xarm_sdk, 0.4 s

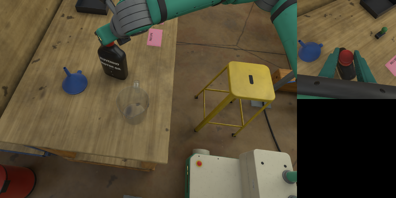R 654 -389 1089, 48 -45 -75, -69 -72 0, 38. Camera 456 82 1577, 3 -44 -90, -99 -12 3
arm.set_servo_cartesian([654.4, -388.6, 1088.6, -179.7, -41.0, -44.0])
arm.set_gripper_position(256)

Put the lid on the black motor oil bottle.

arm.set_servo_cartesian([651.4, -391.6, 1081.4, -179.7, -40.6, -71.0])
arm.set_gripper_position(184)
